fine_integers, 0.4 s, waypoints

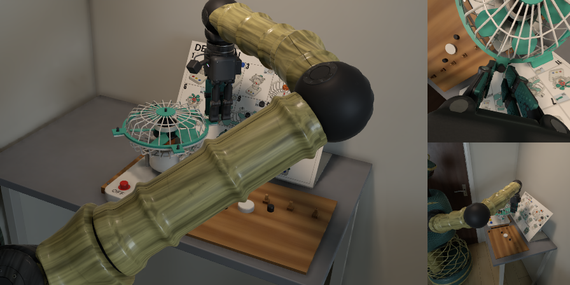R 710 -331 996, 0 0 -100, 83 56 0, 23. Camera -397 -619 1543, 84 23 -49, 28 -96 4
70998,-33095,99580,14811,27699,-52,2343

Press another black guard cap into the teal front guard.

70637,-33259,103437,14331,27965,-45,2346
